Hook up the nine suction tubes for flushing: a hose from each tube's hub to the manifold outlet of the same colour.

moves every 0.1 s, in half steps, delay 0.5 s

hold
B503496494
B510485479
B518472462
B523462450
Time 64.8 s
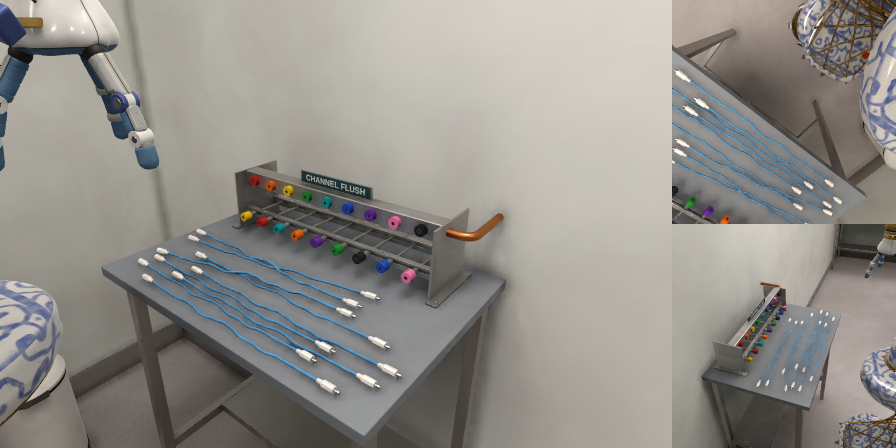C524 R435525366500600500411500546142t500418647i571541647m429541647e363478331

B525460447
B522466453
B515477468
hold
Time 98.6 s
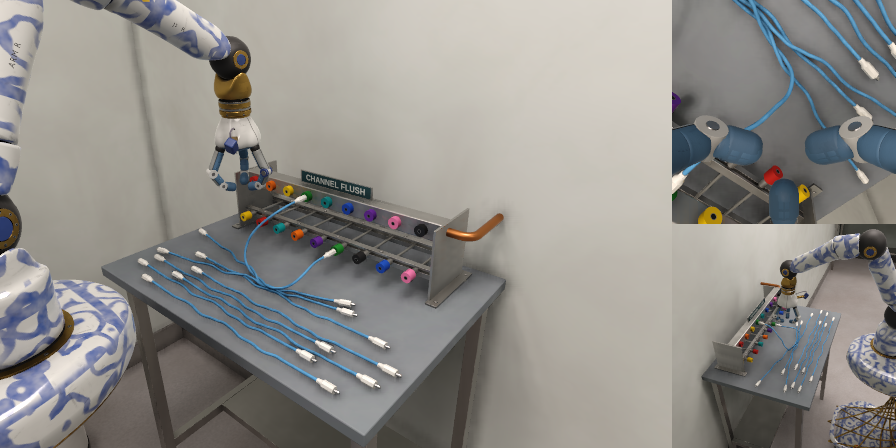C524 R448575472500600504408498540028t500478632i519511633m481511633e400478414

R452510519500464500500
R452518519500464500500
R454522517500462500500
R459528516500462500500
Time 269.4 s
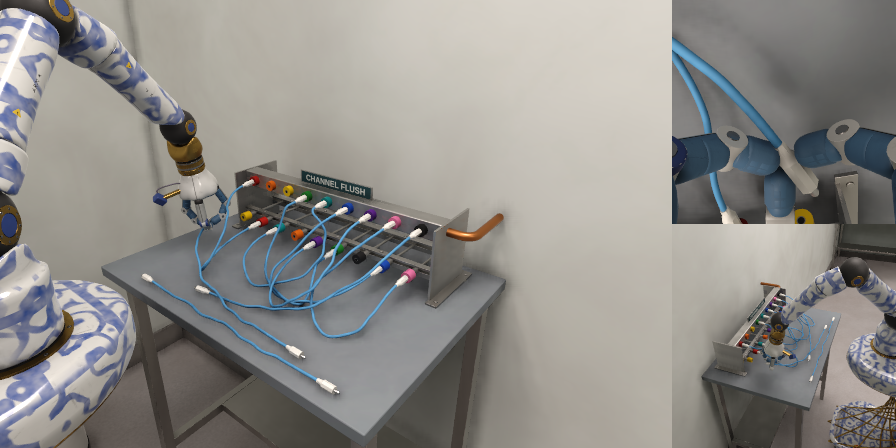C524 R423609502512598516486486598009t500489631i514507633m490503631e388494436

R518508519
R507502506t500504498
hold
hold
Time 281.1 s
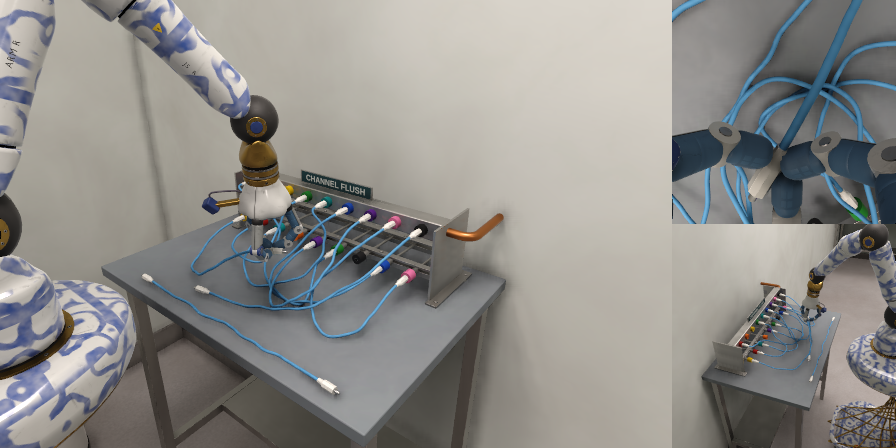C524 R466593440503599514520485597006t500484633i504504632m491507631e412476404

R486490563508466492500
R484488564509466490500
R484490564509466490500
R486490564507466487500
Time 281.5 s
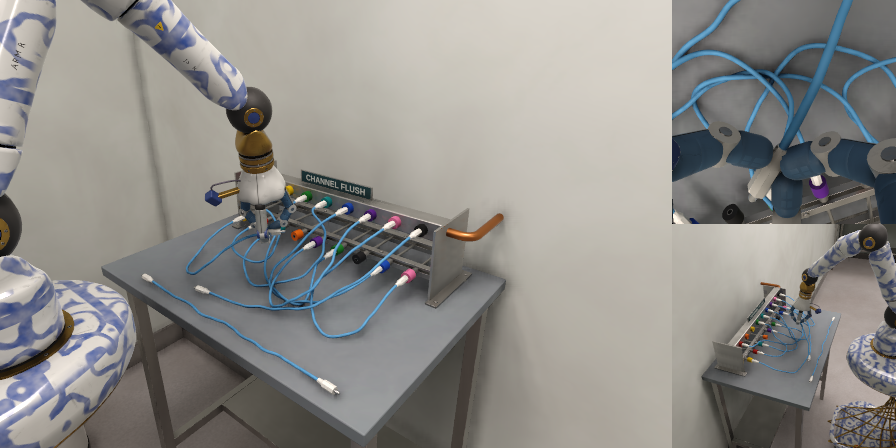C524 R463591454504598520493480598006t500484633i504504632m491507631e411476406

R488494565507466487500
R488496565507466487500e502512523
R490502564507466487500e506516524
R494508566507466487500e512520526
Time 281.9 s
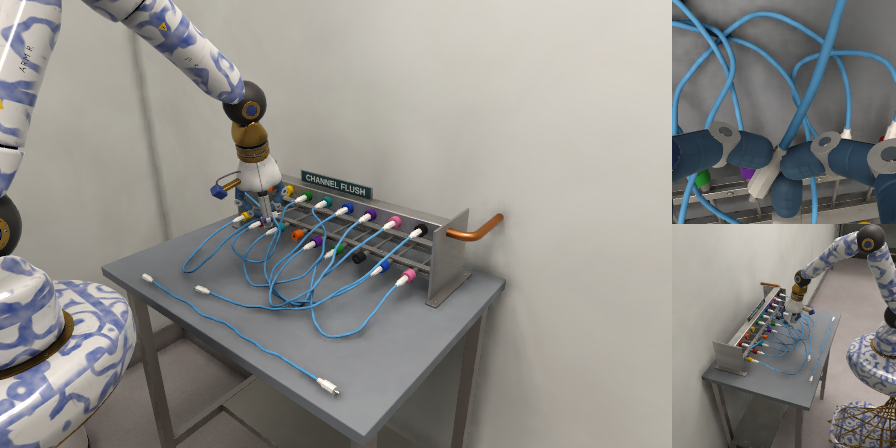C524 R460589468504596527466476591006t500484633i504504632m491507631e411477408

R501520570507470489500e520530534
R507528572506476491500t500507497i495496496m504495497e525538541
R514526561506486493500t500507496m505495496e521536538
R518518544503494497500t500508496i494495495m506495496
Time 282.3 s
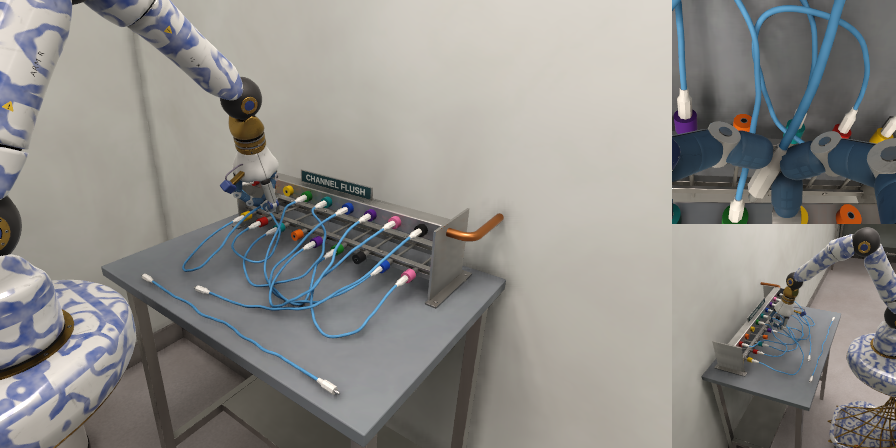C524 R458588482505595532441477578006t500484633i504504632m491507631e412480412

R513508522
Rt500507496i495496496m505495497
Rt500506496i496496497m503496497
Rt500506497
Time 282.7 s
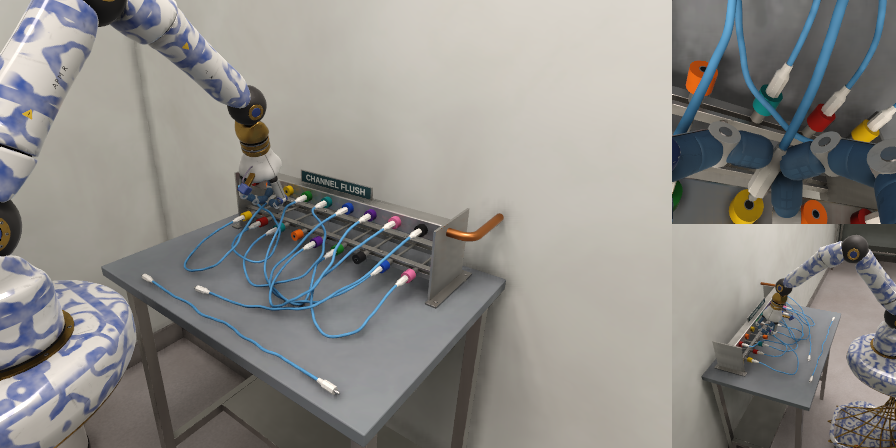C524 R458593498505593537425479563006t500484633i504504631m491507631e415486420

hold
R501498502
R503496505502500500500
R505498505
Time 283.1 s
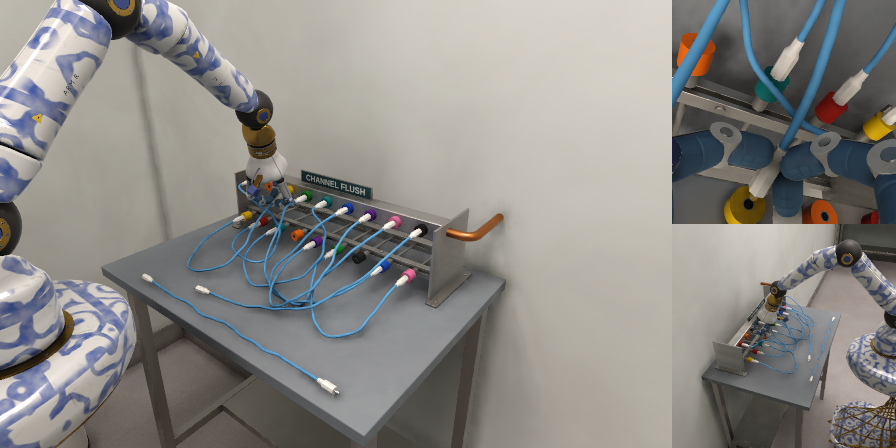C524 R460594502505593537424480562006t500485633i504504632m491507632e418490424

R505500505
R505500505
R505498505
R503494503
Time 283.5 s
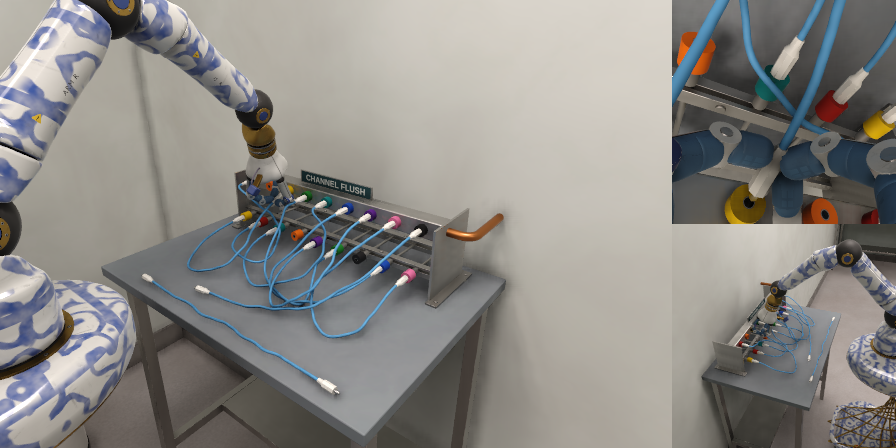C524 R460594502506592538424479562006t500484634i504504632m491508632e418490424

R504490501t500507496i495495496m504495497
R502488500t500508495i494495495m505494496
R501486502m506494496
R501488502
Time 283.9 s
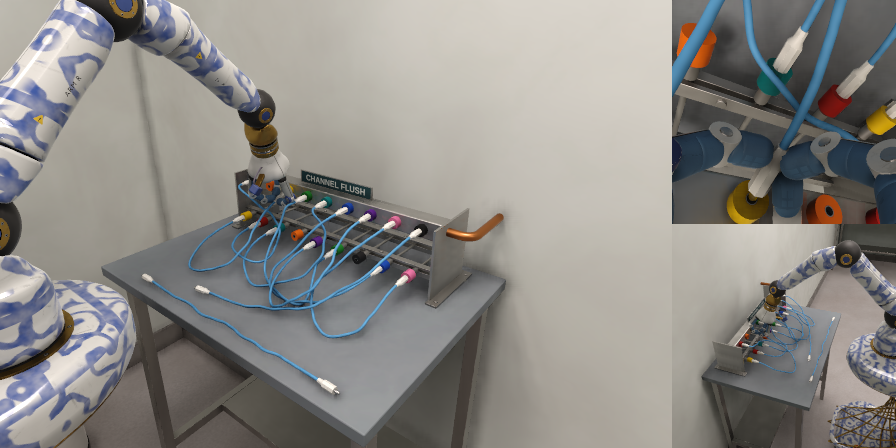C524 R461594504505592538424479561006t500484634i504504632m491508631e418491424

hold
R503496503m505494495
hold
hold
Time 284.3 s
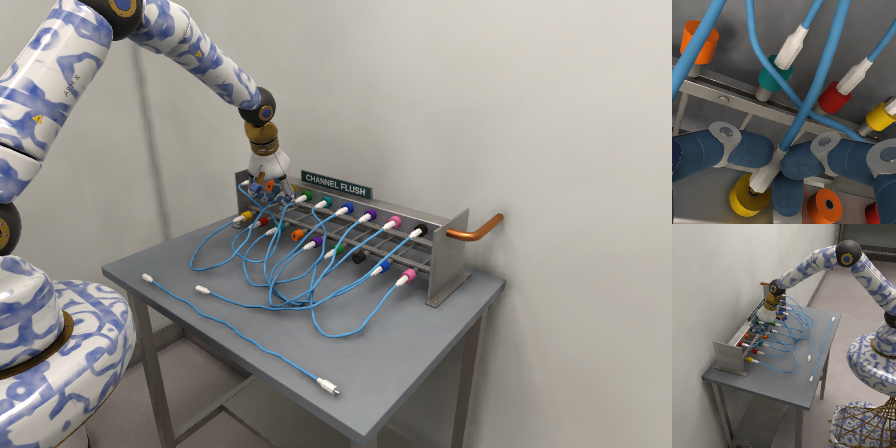C524 R461593503505592538424479562006t500484634i504504632m492507632e418491424

R503498505
R504496507
R506496508
hold
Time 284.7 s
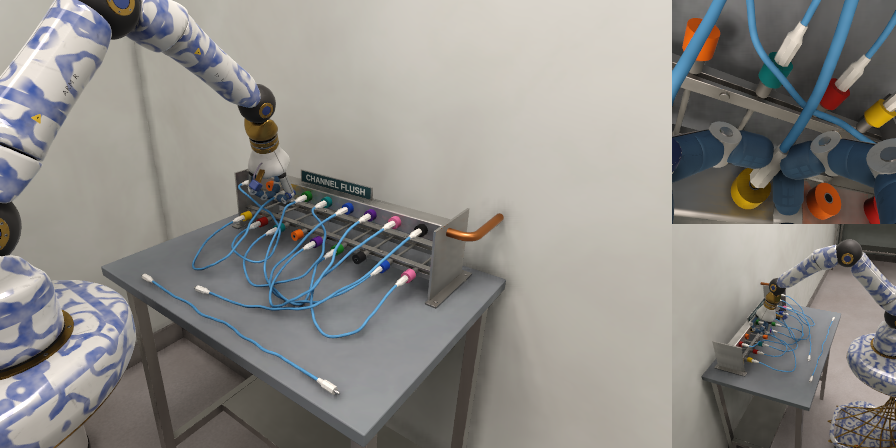C524 R461592503505592538424479562005t500484634i504504632m492507632e418490424

hold
R506496508
R507496512t500513492i487491489m510491490
R511496515t500519487i481487480m517487482
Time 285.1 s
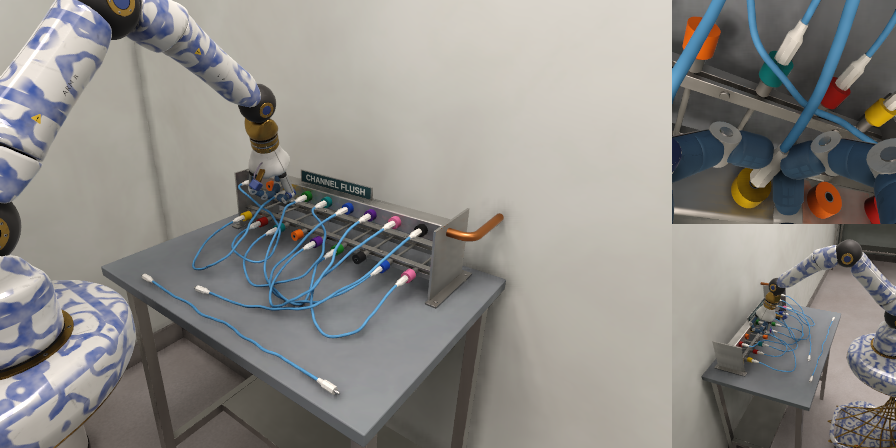C524 R461591504505592538424479562005t500484633i504504632m492507632e418490424

R512498517t500521485i478486476m520485478
R514498520
R515496524
hold
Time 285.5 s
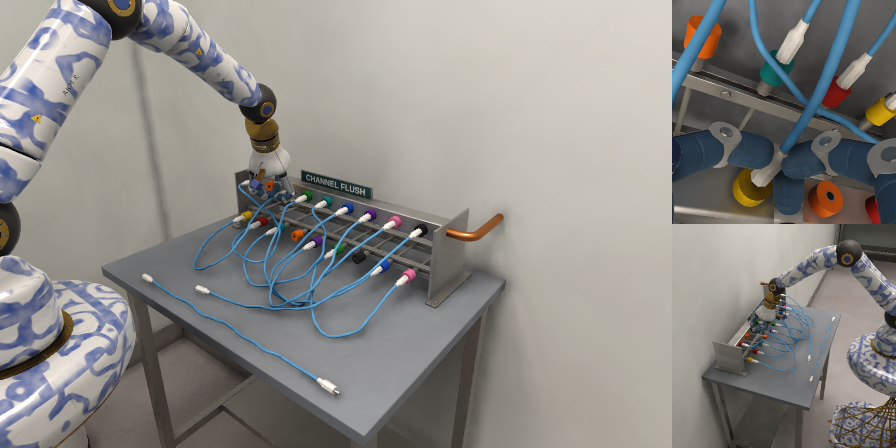C524 R462591504505592538424479562005t500485633i505504632m493508632e418491424

hold
R510496517
hold
Rt500519486i479487478m517486480
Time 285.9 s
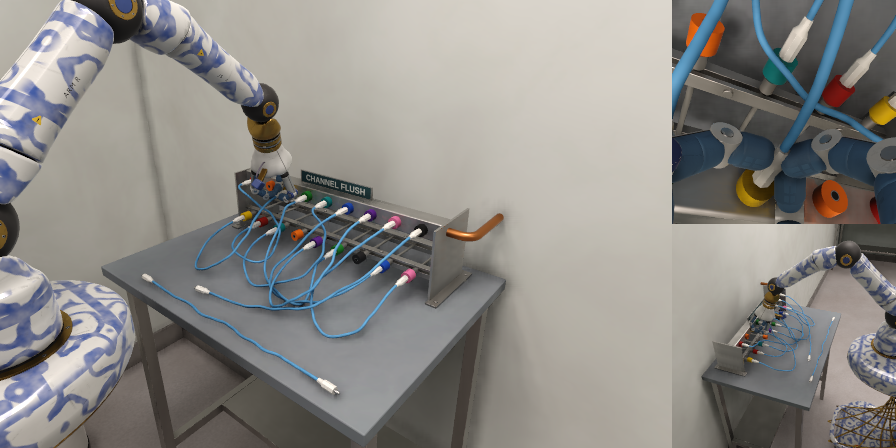C524 R463592504505593537424479562004t500485633i505504632m495507632e419492425

R505496512t500516490i482489484m513488485
R501496504t500514492i485490487m510490488
R496496499t500512493i487491489m509491490
R493498496t500511494i489492491m507492492
R493498496i490493492m507492492
R495498497t500510494i491493492m507493492
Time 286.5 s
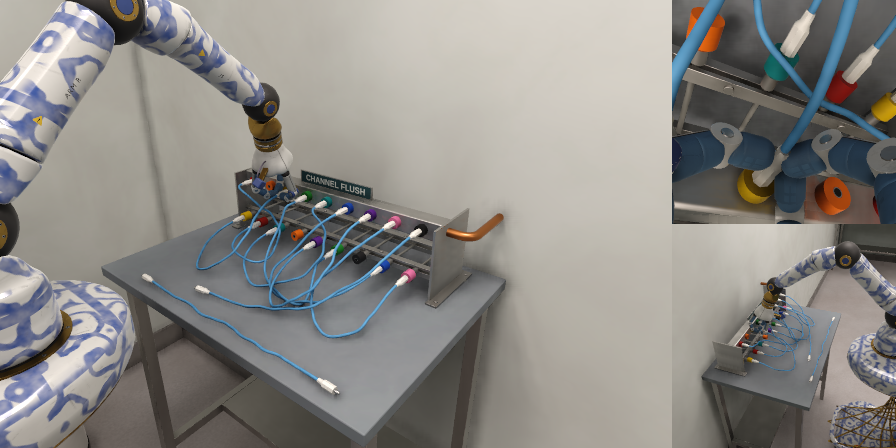C524 R463591505505593538425479562004t500485632i505504632m495507632e419492426

Rt500510494i492494493m507493493
Rm506493493
Rt500509495i493494494m506494494
R495498497t500506496i498497496m502496496
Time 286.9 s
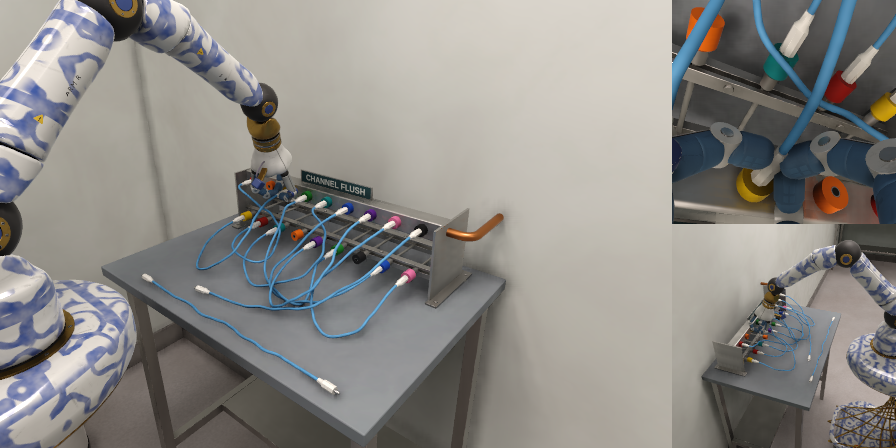C524 R463591505506592538424479562004t500485633i504504632m493507632e418491424

R495498495t500499498i508503499m495500499
R494498492t500494500i515507501m490503500
R494498492t500493500i516507502m490504501
R494496492t500494500m492504501
R492494490t500498499i505502500m496502500
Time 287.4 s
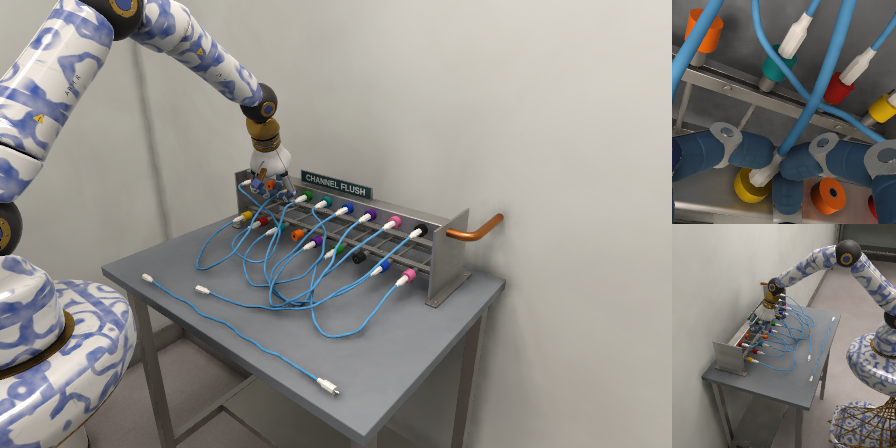C524 R462591504505592538424479562004t500485633i503504632m492507632e418491424

R484484482
R475476469498498500500
R465472452493488496500
R458478438489478495500
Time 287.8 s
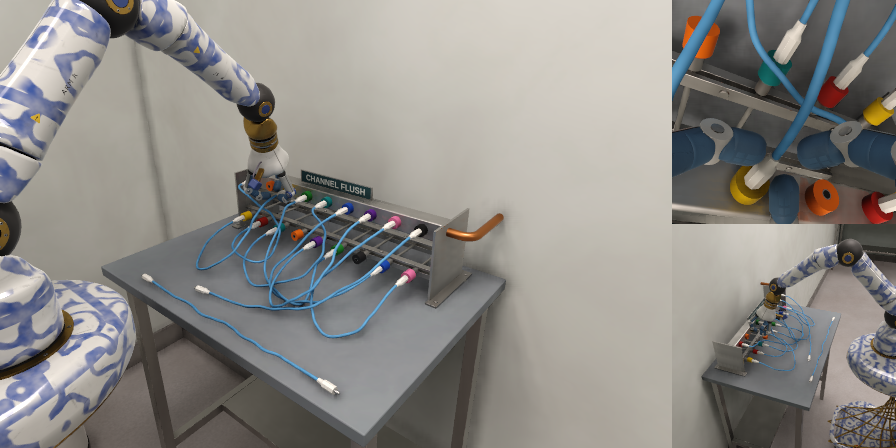C524 R461591503505592538424479561024t500479633i517510633m483510632e418490423

R455496431485472494500
R458514430483468494500
R461532433481468493500
R467544436481468495500e490496500
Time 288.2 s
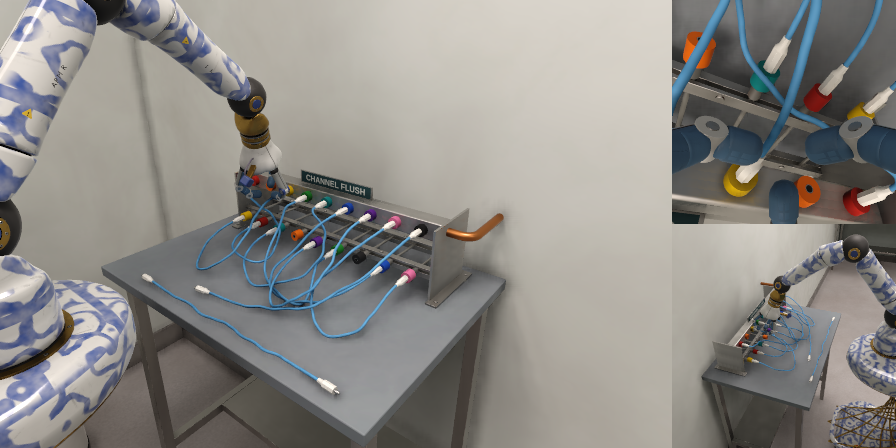C524 R457587498505592538423480560029t500478632i519511632m481511632e415486419

R470550439480468497500
R470554439480468497500
R472554439480470497500
R472552439480470499500
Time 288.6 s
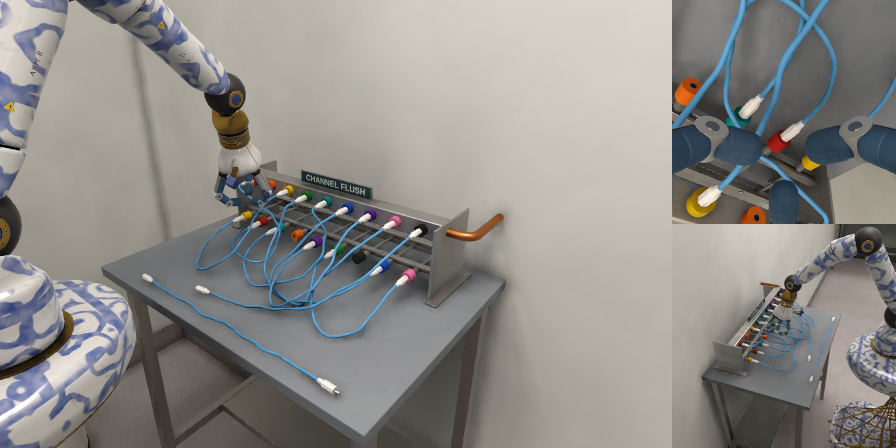C524 R447588483503596529411490544029t500478632i519511632m480511632e410479411

R470552439480472499500
R470550439482474499500
R474540446488484499500m501500500
R480530456494494500500
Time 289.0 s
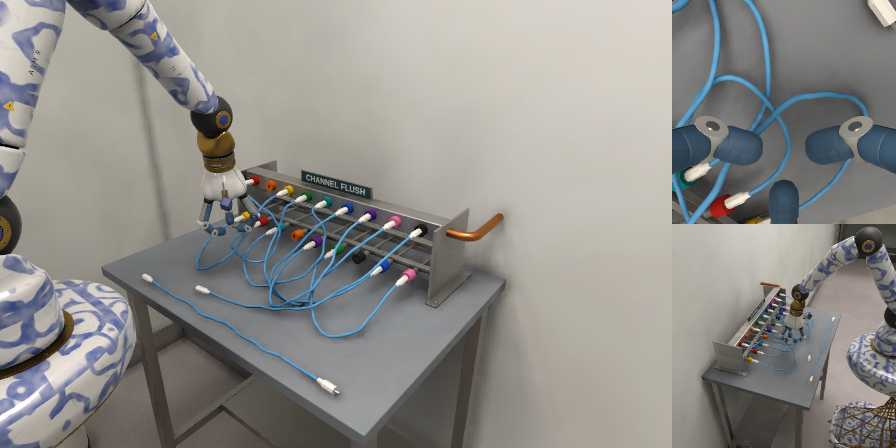C524 R441599469501599515403497522029t500478632i519511632m480511632e409478411

R488516474
R496506491
hold
hold
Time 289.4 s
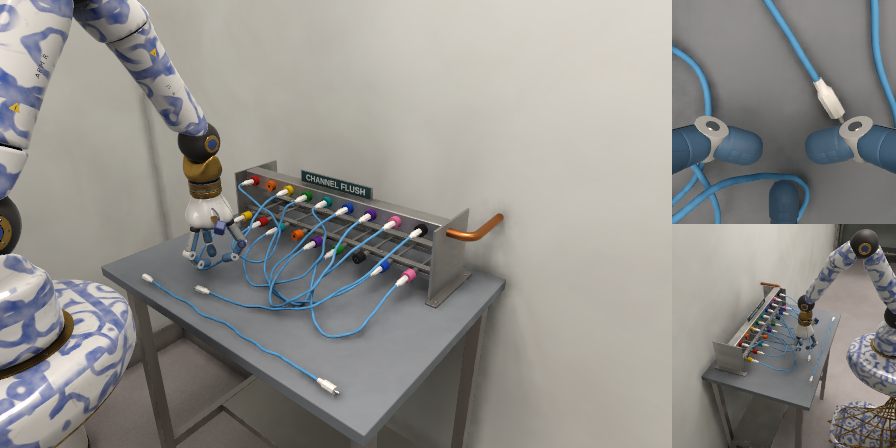C524 R434610455500600502400500503029t500478632i519511632m480511632e410480414

R498514500498498500500
R496530499498496500500
R496538501500496500500
R496538499500496500500
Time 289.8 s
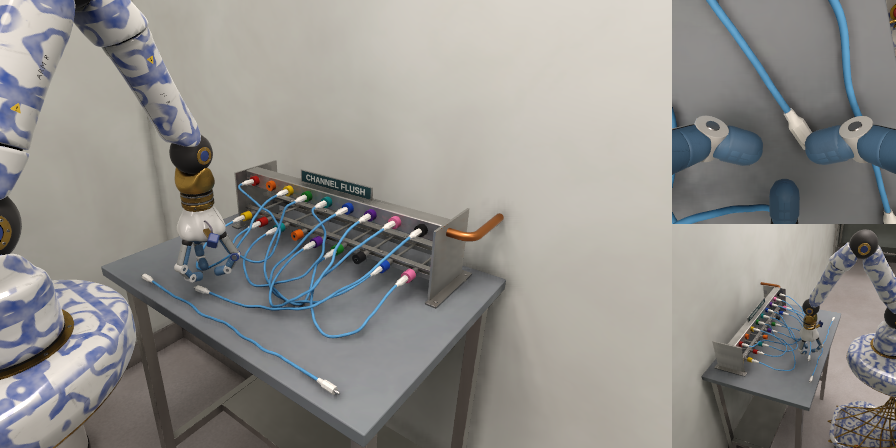C524 R432613451500600501400500502028t500478632i519511632m481511632e410481415

R498532500
R500524500
R500512500
hold
